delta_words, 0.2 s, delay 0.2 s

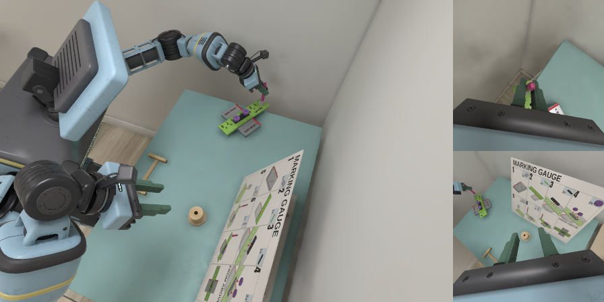R -137 516 222, 59 76 26, 40 0 -92, 40. L 151 762 787, 61 79 3, 7 -1 -100, 12. Base. Camera 862, 0 84 55, 100 0 0

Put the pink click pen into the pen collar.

R right 0 L open 22 B500500500
